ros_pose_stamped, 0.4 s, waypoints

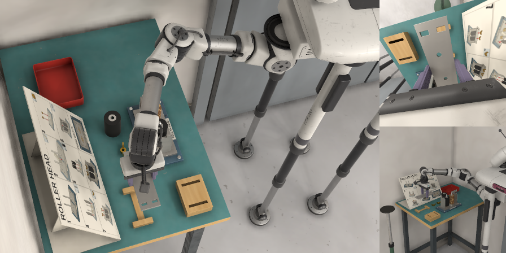R 714 347 150, -1 -1 -100, 99 14 -1, 55. Camera 848 1025 1701, -17 -46 -87, -98 18 9
pose: {position: {x: 0.7144, y: 0.3470, z: 0.1501}, orientation: {x: 0.654, y: 0.757, z: -0.005, w: 0.000}}
gripper: {position: 0.0552}

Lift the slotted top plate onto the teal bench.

pose: {position: {x: 0.7258, y: 0.3772, z: 0.0677}, orientation: {x: 0.654, y: 0.757, z: -0.001, w: 0.001}}
gripper: {position: 0.0453}
